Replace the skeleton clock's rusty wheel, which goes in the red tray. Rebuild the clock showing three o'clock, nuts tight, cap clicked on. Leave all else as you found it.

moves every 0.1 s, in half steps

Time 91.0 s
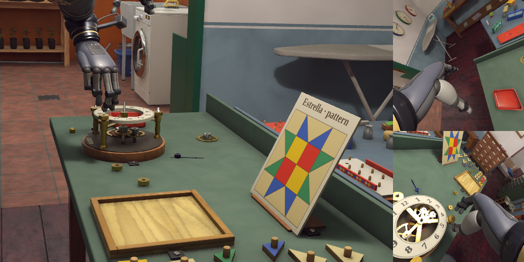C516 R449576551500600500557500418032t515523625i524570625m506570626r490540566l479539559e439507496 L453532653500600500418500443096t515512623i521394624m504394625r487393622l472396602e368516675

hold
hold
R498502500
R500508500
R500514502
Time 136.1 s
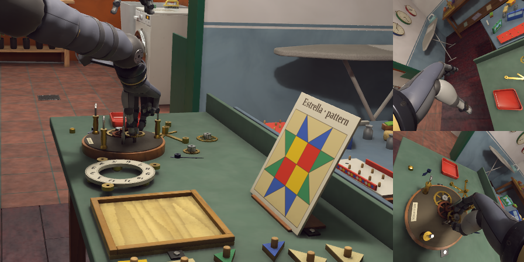C516 R465593565500600500524500597028t515526625i524568626m507568625r490541566l478539559e424520476 L453532653500600500418500443096t515512623i521394624m504394625r487393622l472396602e368516675

Rt500506500i500494500m500495500
Rt500506500i500494500
Rt500505500i500493500m500495500
Rt500505500i500494500m500495500
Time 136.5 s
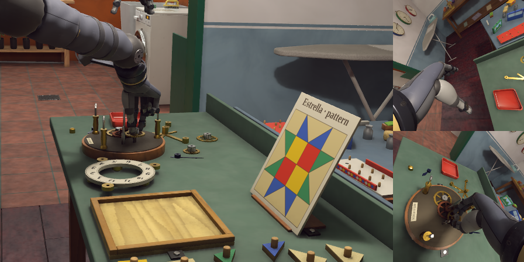C516 R465593565500600500524500597016t515532625i524561626m507563625r490541566l478539559e424520476 L453532653500600500418500443096t515512623i521394624m504394625r487393622l472396602e368516675

Rt500505500i499493500m500495500
Rt501500499i499499499m500495500
Rt501505498i499496498m499499499
Rt501512496i499494497m499497498r500500498l501500499
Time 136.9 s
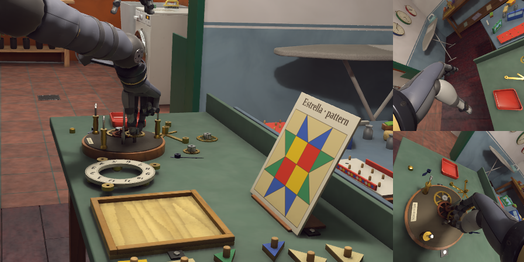C516 R465593565500600500524500597012t515532625i524559626m507559626r490541566l478539559e425520476 L453532653500600500418500443096t515512623i521394624m504394625r487393622l472396602e368516675

Rt501517495i499491497m499496497r500500497l501500497
R500498500t501517495m500494497
R500490500i498491497r500500497
R500478500t502515495r500500497l500500498
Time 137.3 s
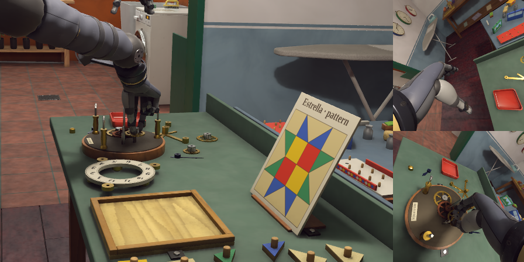C516 R465592565500600500524500597009t514534624i525558626m506559625r490540563l479539557e424520475 L453532653500600500418500443096t515512623i521394624m504394625r487393622l472396602e368516675

R500460500l500500498
R500444500r500500497l500501498
R498436500
R500438500r500501497l500501498
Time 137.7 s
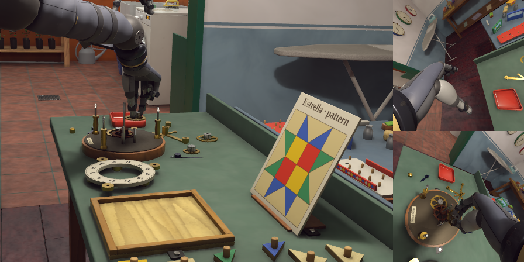C516 R465582565500600500524500597009t515535624i525558626m506559625r490540560l479540554e423517474 L453532653500600500418500443096t515512623i521394624m504394625r487393622l472396602e368516675

R500450500
R500464502
R498482500r500501498l500501498
R500494500
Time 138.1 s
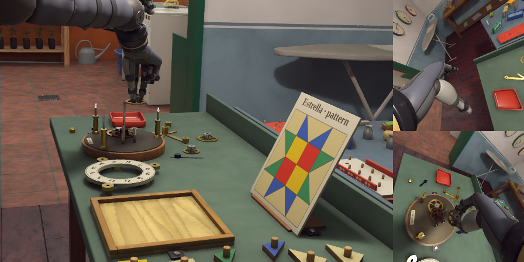C516 R465574565500600500524500597009t515535624i525558626m506559625r490541558l478541552e422515473 L453532653500600500418500443096t515512623i521394624m504394625r487393622l472396602e368516675

hold
Rt501514495r499501499
hold
hold
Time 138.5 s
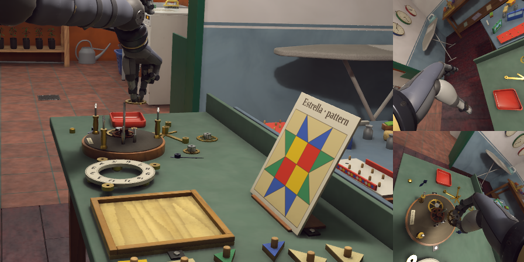C516 R465574565500600500524500597009t514534624i525558626m506559625r490542556l478542551e422515473 L453532653500600500418500443096t515512623i521394624m504394625r487393622l472396602e368516675

hold
R507498493
R516500481500504500500
R531520465500508500500
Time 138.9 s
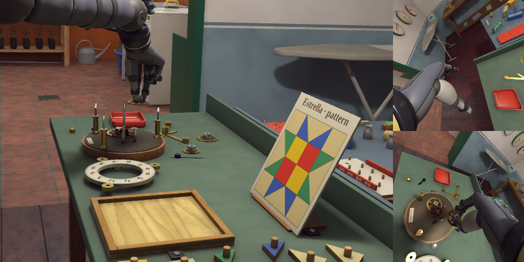C516 R468574562500600500526500597009t514534624i525558626m506559625r490542556l478542551e422515472 L453532653500600500418500443096t515512623i521394624m504394625r487393622l472396602e368516675

R543544450500510500500
R549560444502512498500
R551568442502512498500
R547574444500510500500
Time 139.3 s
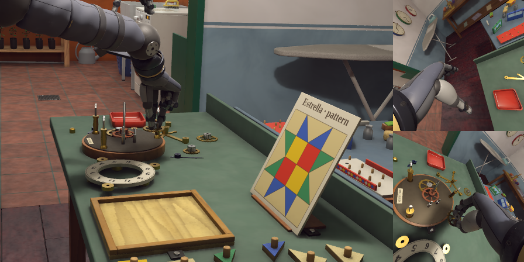C516 R478588550500600501534499594009t514534624i525558625m506559625r490542556l478542551e420516471 L453532653500600500418500443096t515512623i521394624m504394625r487393622l472396602e368516675

R542576452500510500500
R531570465500508498500
R518560478500504498500
R507542491
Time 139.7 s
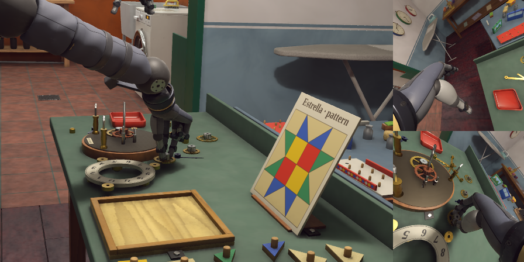C516 R484602543500600501538499592009t514534624i525558625m506559625r490542556l478542551e422520473 L453532653500600500418500443096t515512623i521394624m504394625r487393622l472396602e368516675

R500524498
R500510502
hold
hold
hold
